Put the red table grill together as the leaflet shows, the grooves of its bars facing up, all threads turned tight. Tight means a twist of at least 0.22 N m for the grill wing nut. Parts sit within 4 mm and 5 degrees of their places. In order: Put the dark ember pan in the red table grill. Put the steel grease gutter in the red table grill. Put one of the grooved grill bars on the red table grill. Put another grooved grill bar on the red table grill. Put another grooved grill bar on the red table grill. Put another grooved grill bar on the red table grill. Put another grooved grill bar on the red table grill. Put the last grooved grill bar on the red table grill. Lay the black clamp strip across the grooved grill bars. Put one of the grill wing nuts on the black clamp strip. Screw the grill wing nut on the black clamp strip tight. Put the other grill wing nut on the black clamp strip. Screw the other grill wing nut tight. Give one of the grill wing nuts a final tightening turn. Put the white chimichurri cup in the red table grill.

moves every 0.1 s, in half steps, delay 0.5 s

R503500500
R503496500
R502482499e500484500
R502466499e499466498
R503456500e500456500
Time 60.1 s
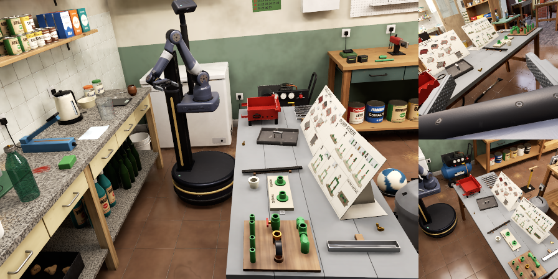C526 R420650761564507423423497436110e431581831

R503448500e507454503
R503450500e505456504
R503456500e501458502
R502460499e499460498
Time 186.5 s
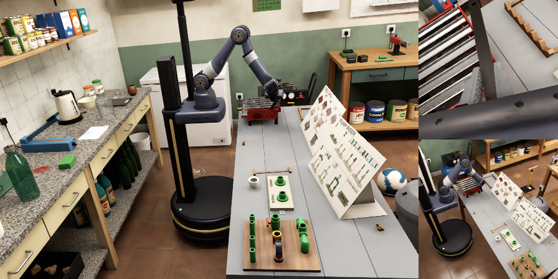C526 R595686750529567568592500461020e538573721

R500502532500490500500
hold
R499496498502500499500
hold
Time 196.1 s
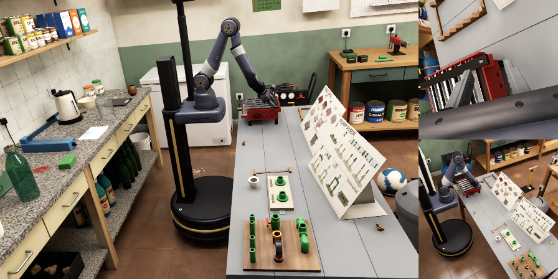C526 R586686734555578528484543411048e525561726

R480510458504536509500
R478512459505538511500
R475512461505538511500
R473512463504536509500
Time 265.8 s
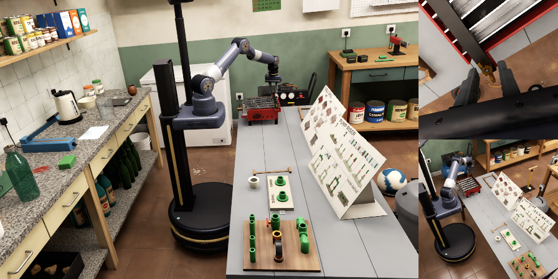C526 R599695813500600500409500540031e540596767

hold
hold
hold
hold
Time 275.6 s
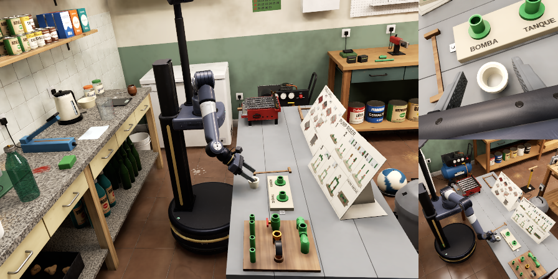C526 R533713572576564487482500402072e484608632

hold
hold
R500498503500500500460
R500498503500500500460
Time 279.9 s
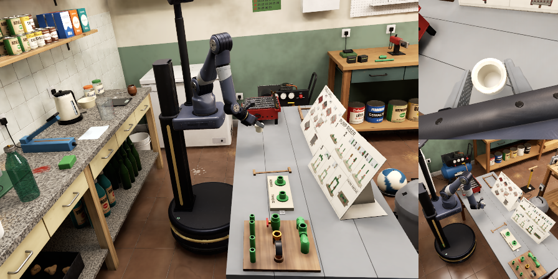C526 R556692675568564535547500412050e508572664

R506498611502478499500
R505498610500478500500
R504500608500478500500
R502502606502478499500
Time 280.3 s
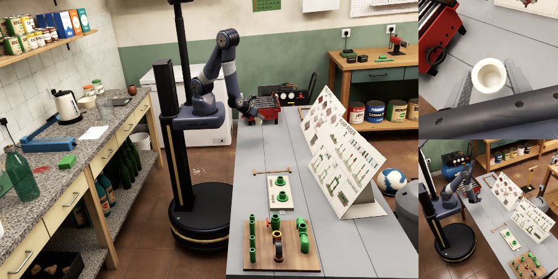C526 R559691700561564546560500420050e518569675

R500504589502482499500
R499502567500486500500
R500500534500492500500
hold
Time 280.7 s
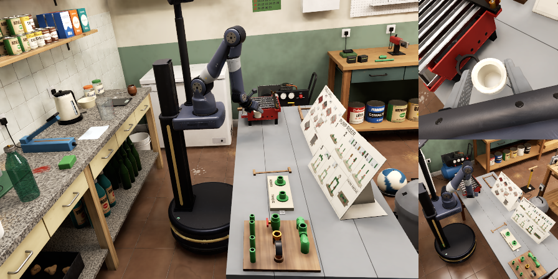C526 R560691724553564555573500431050e528569689

hold
hold
hold
hold
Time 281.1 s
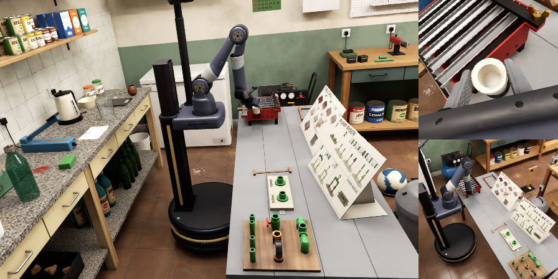C526 R560692742545564562581500441050e534569705

R496500498
hold
R498500497
hold
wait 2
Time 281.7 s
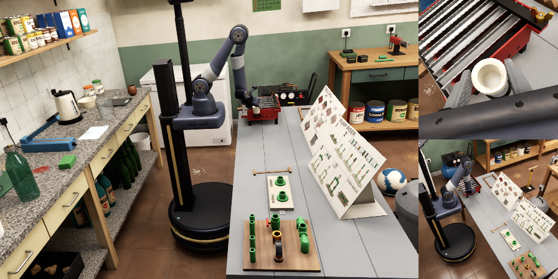C526 R561692742545564562581500441050e535569706

R502508499
R502518496502500499500
R502522496
R500524497
R500528500
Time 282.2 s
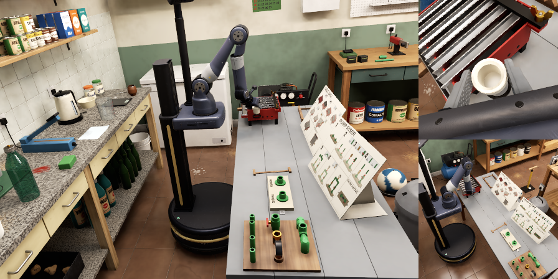C526 R560692742545564562581500441050e535570705

R498530501
R499528498
R499522498
R499512498
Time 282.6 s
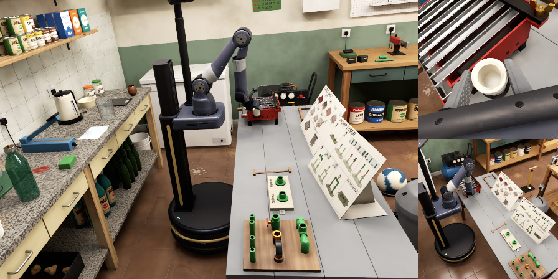C526 R561696741546564562581500441050e539574704

hold
hold
hold
R498500501500500500514
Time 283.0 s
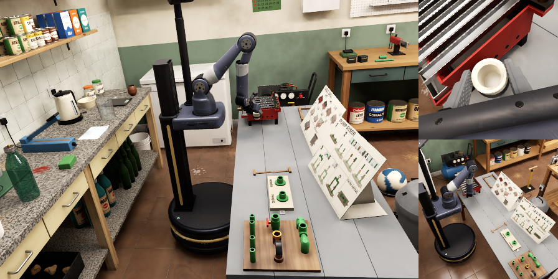C526 R561702741546564562581500441050e545581702

hold
hold
R499498498
hold
hold
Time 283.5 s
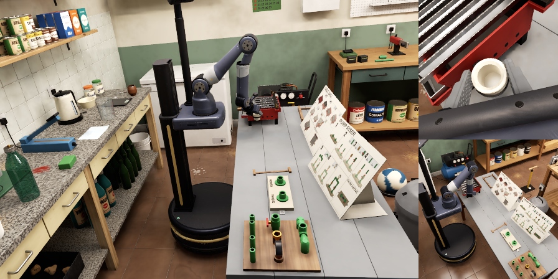C526 R561703741546564562581500441050e546582702

hold
R497492500
R498482497
R497472495
R495462493
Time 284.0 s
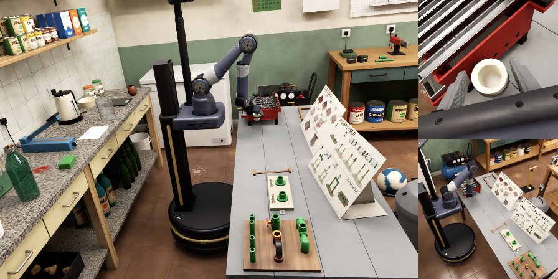C526 R561703741546564562581500441064e546582702

R494450495
R497438495
R500422500
R502414503501500502516
R503422505
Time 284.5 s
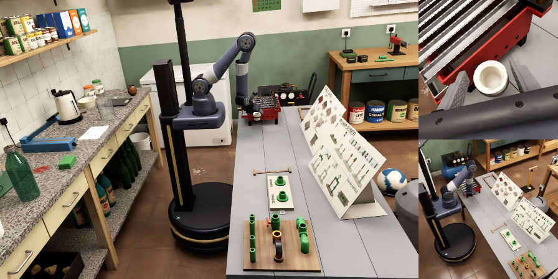C526 R561700741546564562581500441064e543579702

R503440505500500500500
R502466503
hold
R500498500
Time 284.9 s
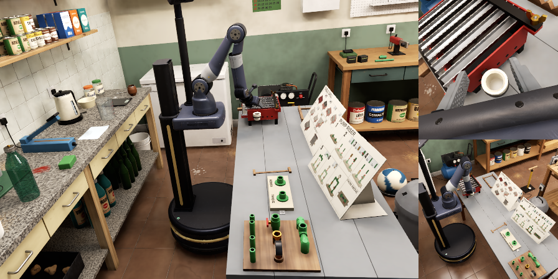C526 R560686740546564562581500441064e528565705

hold
hold
hold
hold
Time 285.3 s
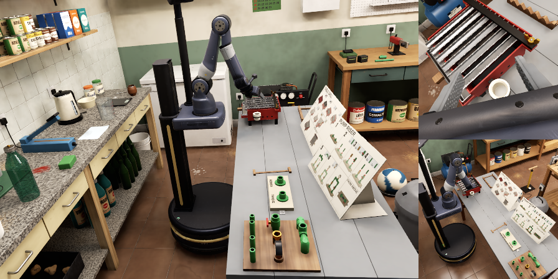C526 R561673741545564562581500441080e512555710

hold
hold
hold
hold
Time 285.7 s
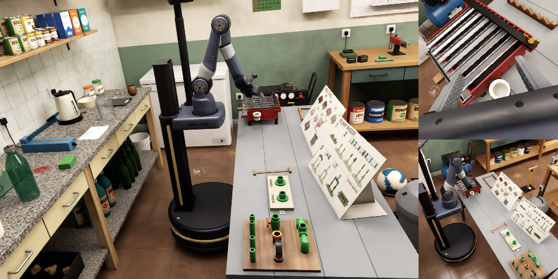C526 R561673741545564562581500441080e512555710

hold
hold
hold
hold
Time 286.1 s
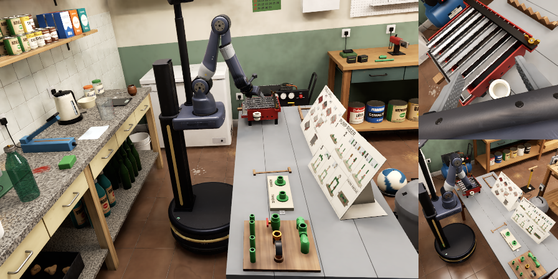C526 R561673741545564562581500441080e512555710

done
